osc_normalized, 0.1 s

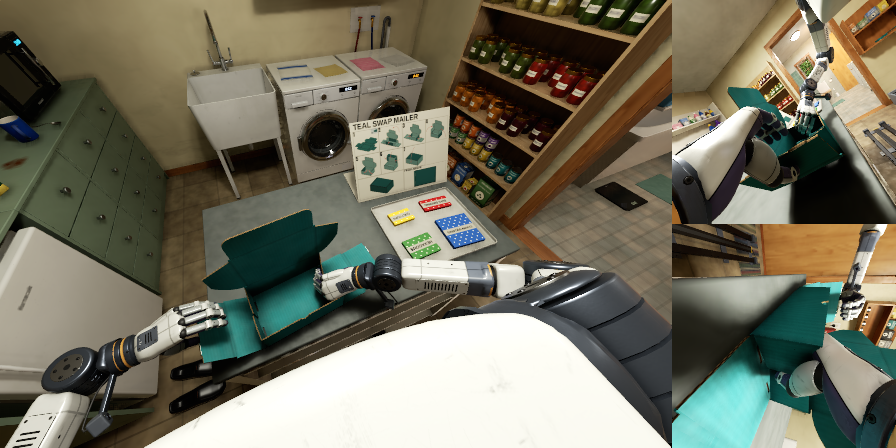R 390 -103 27, 72 19 -67, -27 96 -1, 0, tips 16 43 123, 20 56 125, 2 50 125, -12 47 120, -28 50 109. L 339 187 116, 7 -69 -72, -8 71 -70, 50, tips 15 -14 124, 21 -79 125, 4 -80 125, -13 -80 121, -27 -82 110. Base. Head -23 53. Camera 116 -27 683, 56 -24 -79, -39 -92 0

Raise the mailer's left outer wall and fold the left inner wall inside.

[0.000, 0.000, 0.000, 0.000, 0.000, 0.000, 1.00, 0.000, 0.000, 0.000, 0.000, 0.000, 0.000, 0.000, 0.000, 0.000, 0.000, 0.000, 0.000, 0.000, 0.000, 0.000, 0.010, -0.097, 0.061, -0.082, -0.007, -0.001, 0.00, 0.006, -0.005, 0.000, 0.000, 0.000, 0.000, 0.000, 0.000, 0.000, 0.000, 0.000, 0.000, 0.000, 0.000, 0.000, 0.000, 0.000, 0.000, 0.000, 0.000]
